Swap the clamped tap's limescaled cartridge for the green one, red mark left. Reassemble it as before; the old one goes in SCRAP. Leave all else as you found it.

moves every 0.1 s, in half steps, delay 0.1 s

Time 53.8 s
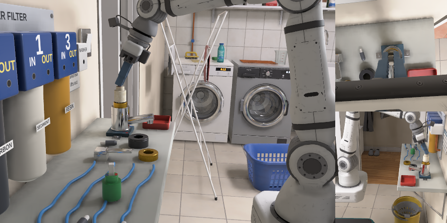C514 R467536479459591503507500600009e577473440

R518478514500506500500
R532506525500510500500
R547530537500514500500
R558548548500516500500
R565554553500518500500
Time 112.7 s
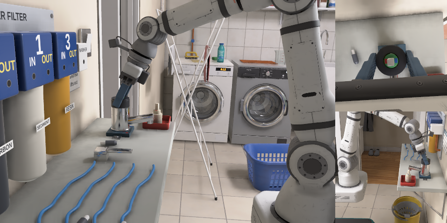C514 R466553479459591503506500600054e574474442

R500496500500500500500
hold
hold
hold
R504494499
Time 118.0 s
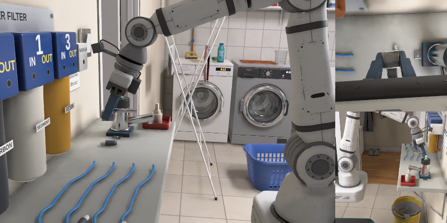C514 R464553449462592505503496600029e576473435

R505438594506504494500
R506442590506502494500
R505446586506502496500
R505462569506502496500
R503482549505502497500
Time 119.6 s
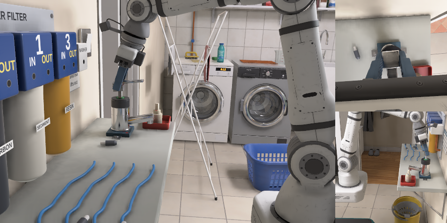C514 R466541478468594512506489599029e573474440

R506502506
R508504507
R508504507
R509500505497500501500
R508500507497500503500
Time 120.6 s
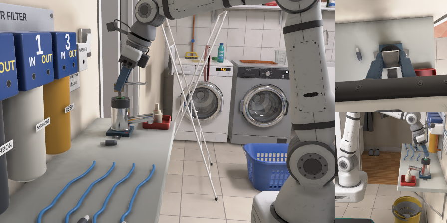C514 R467542479460592505506497600029e576473441

R501504498497500503500
hold
hold
R500498500
hold
R500500500
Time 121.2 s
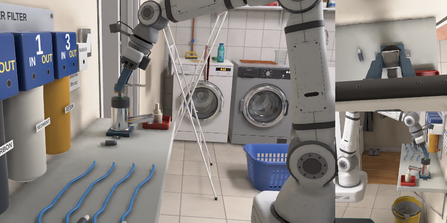C514 R467542479458591503506500600029e577473441

R500504500
R500510500
R500514500
R500516500
R500518500
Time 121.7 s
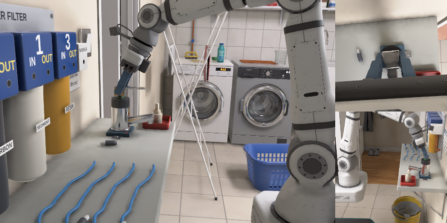C514 R467545479458591503506500600029e576473441

R500522500
R500528500
R500532500
hold
hold
R500518500
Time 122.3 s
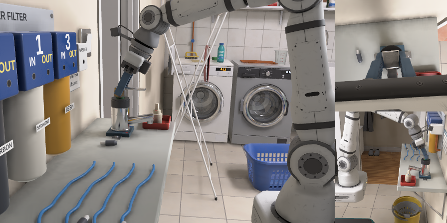C514 R467545479456590503506500600029e576473441

R500506500
R500500500
R500498500
R500496500
hold
hold
R500496500500500500520
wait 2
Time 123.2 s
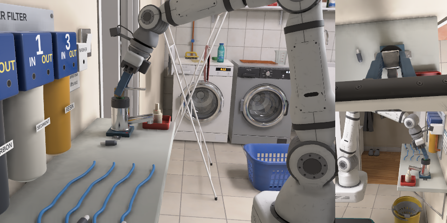C514 R467545479457590503506500600029e576473441

hold
hold
hold
R504496499
R509488499
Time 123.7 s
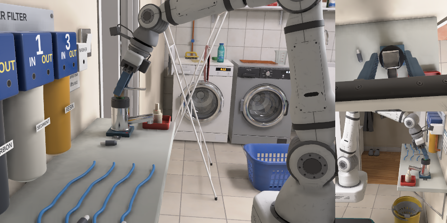C514 R467545479457590503506500600049e577473441

R515470499
R526452498
R543444497499500497540
R561446495499500497540
R570452493499500496540
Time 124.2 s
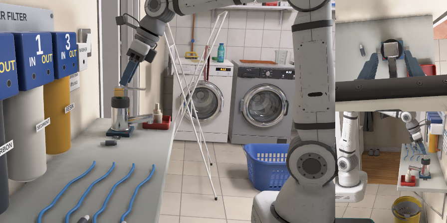C514 R474534478458591503506500600056e585472437

R572460492501500496540
R559470494501500496540
R541480497499500497532
R521490501
hold
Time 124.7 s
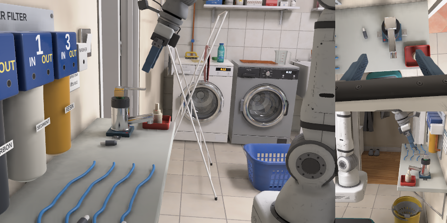C514 R489526477460592503507500600096e595471432

hold
hold
hold
hold
hold
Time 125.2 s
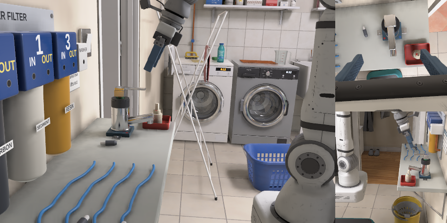C514 R490525477460592502506500600110e596471432

hold
hold
hold
hold
hold
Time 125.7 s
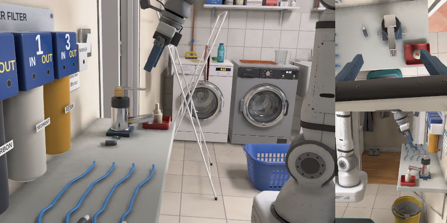C514 R489525477460592502506500600110e596471432

done
